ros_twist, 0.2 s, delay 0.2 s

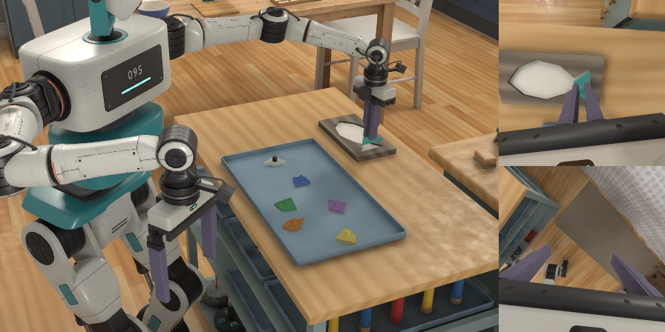R 524 -324 224, 0 0 -100, 0 -100 0, 128. L 478 621 58, 0 0 -100, 91 -41 0, 12. Base. Camera 1145 -1077 1032, -46 72 -52, 84 54 -1

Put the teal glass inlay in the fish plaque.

right_twist: {linear: {x: 0.000, y: 0.000, z: 0.000}, angular: {x: 0.00, y: 0.00, z: 0.00}}
right_gripper: {position: 0.128}
left_twist: {linear: {x: 0.004, y: 0.004, z: -0.036}, angular: {x: 0.00, y: 0.00, z: 0.00}}
left_gripper: {position: 0.000}
cmd_vel: {linear: {x: 0.000, y: 0.000}, angular: {z: 0.00}}
